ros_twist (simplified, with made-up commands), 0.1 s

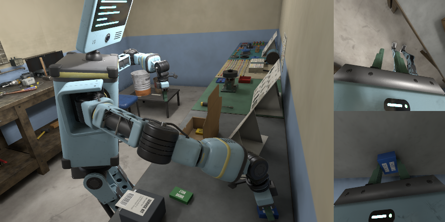R 552 -553 895, 31 -11 -95, 33 94 0, 39. L 363 278 1028, 0 1 -100, 0 -100 -1, 30. Base. Camera 168 -1016 1548, 14 90 -42, 98 -19 -9

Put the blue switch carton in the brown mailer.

right_twist: {linear: {x: 0.000, y: 0.000, z: 0.000}, angular: {x: 0.00, y: 0.00, z: 0.00}}
right_gripper: {position: 0.029}
left_twist: {linear: {x: 0.000, y: 0.000, z: 0.000}, angular: {x: 0.00, y: 0.00, z: 0.00}}
left_gripper: {position: 0.030}
cmd_vel: {linear: {x: 0.000, y: 0.000}, angular: {z: 0.00}}
